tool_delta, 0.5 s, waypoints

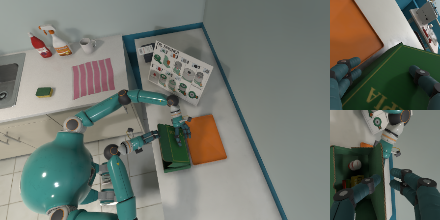R -85 917 329, 78 43 46, 45 -89 7, 15, tips 0 -16 146, 12 17 147, -12 16 146. L 63 1059 356, 26 60 -76, -49 -59 -64, 86, tips 0 52 146, 12 -51 147, -12 -51 147. Base. Camera 1164, -4 89 46, 100 4 0

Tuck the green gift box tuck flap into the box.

R493491523496500498485t500510500i500489500m500491500 L500500501500500500500t500500500i500500500m500500500 B500500500
